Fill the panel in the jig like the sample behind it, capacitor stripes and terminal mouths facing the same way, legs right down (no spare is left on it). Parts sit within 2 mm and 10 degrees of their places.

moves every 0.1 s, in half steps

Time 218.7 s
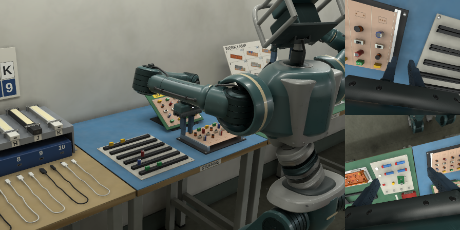C522 R619614672500600500424500435110e685593667 L519676633501600500424501435026e486602570

L403500495
L403500495
L403500495
L403500495
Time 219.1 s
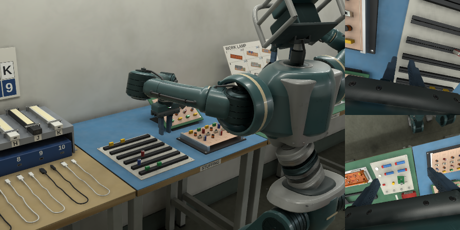C522 R619614672500600500424500435110e685593667 L497676631501600500424501435026e481603561

L405500495
L405500495
L403500495
L403502493
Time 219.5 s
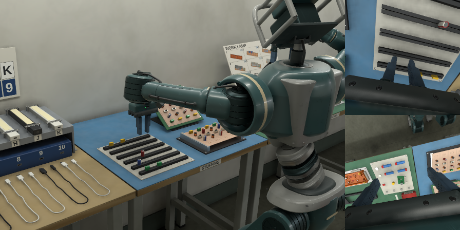C522 R619614672500600500424500435110e685593667 L475676630500600500424500435026e480605557

L407508494
L420514496
L438518498
L460518501
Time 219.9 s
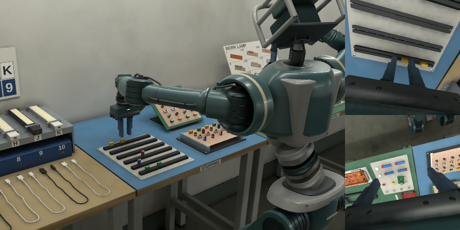C522 R619614672500600500424500435110e685593667 L459679629500600500424500435026e480608559

L479516501
L492508501
hold
hold
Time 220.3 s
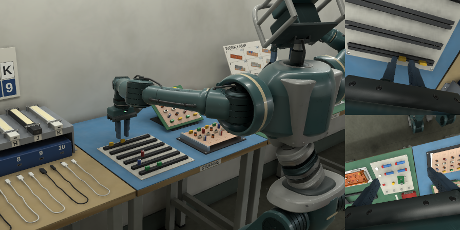C522 R619614672500600500424500435110e685593667 L457681629500600500424500435026e481609560

L500510500
L500522500
L500524500
L500518500500500500497
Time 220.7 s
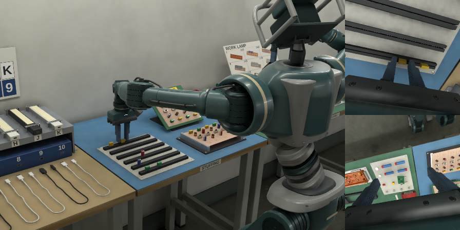C522 R619614672500600500424500435110e685593667 L457685629500600500424500435026e481611560

L500510500
L500506500500500500497
hold
L500502500500500500497
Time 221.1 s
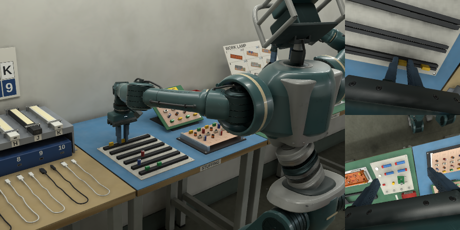C522 R619614672500600500424500435110e685593667 L457686629500600500424500435018e481612561

L500500500
L500500500500500500497
hold
hold
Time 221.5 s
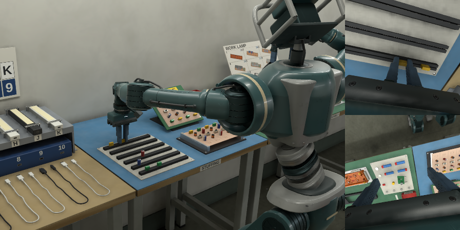C522 R619614672500600500424500435110e685593667 L457686629500600500424500435017e481612561

L500490500
L502478499
L506462500
L513452502
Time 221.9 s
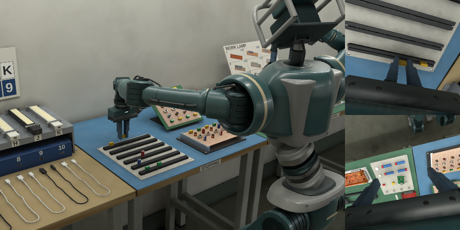C522 R619614672500600500424500435110e685593667 L458681629500600500424500435017e480610560

Re502500499 L536460507e498470494
L561474513
L582488516
L593496517
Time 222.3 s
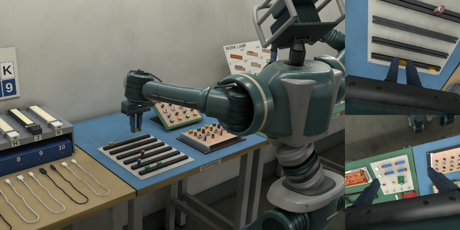C522 R619614672500600500424500435110e685593667 L473675632500600500424500435017e480605559

L598498519
L598500519
L598500519
L598500519
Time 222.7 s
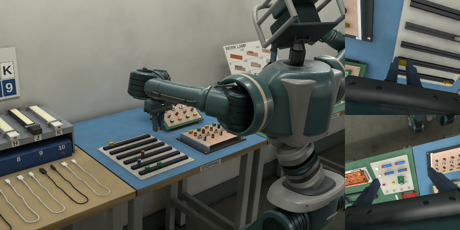C522 R619614672500600500424500435110e685593667 L495675637500600500424500435017e482604564

L598500519
L597502517e523490541
L597502517
L598500519
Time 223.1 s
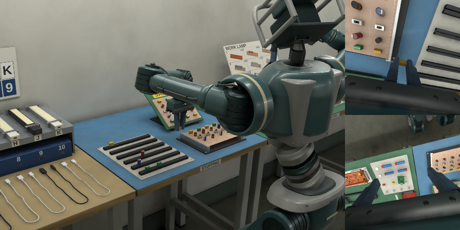C522 R619614672500600500424500435110e685593667 L517675641500600500424500435017e487602573

L598500519
L598500519
L597500517
L597500517
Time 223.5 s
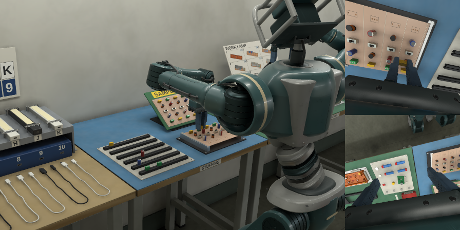C522 R619614672500600500424500435110e685593667 L539675645500600500424500435017e496603584

L598500519
L598500519
L597504517
L594508516
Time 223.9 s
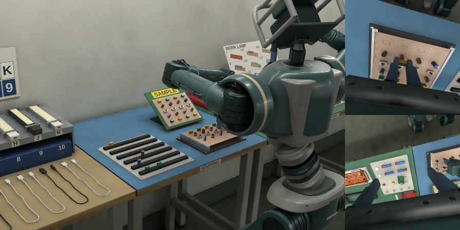C522 R619614672500600500424500435110e685593667 L561676649500600499424500435017e508604595

L577514514
L553520512
L528522507
L511520502
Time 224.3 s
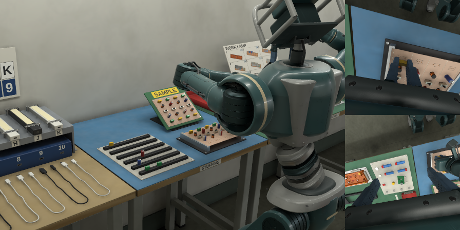C522 R619614672500600500424500435110e685593667 L571680651500600499424500435017e518607601

L503512501
L500506500
hold
hold
hold
